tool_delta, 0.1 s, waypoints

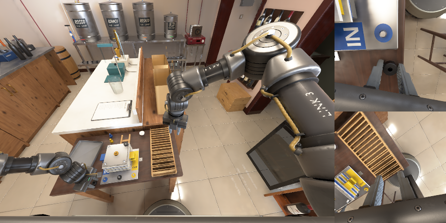R 37 495 334, 0 100 0, 97 0 -26, 30. L -440 781 159, 0 100 0, -13 0 -99, 28. Base. Head 0 46. Camera 1616, 0 72 70, 100 0 0

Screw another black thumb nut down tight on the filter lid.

R500499500500500501500 L500501499500500500472 B500500500 E496500
